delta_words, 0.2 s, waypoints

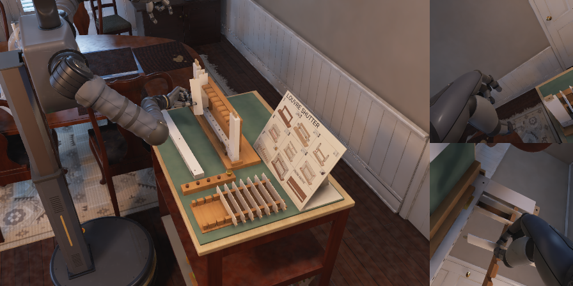R -105 1014 1557, 97 26 5, -4 -4 100, 0, tips 15 39 124, 16 55 125, 7 45 63, -10 42 56, -22 42 51. L -238 698 1767, 31 94 15, -84 35 -41, 43, tips 15 -7 124, 15 -86 125, 6 -43 74, -10 -40 66, -22 -39 59. Base. Camera 1191, -1 63 78, 100 1 0

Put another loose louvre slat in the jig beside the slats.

R right 2 down 7 away 25 tipaway 1 ccw 8 tipright 5t501513495i502488496m500500500r500500500l501499501 L right 0 open 1t500500500i500500500m500500500r500500500l500500500
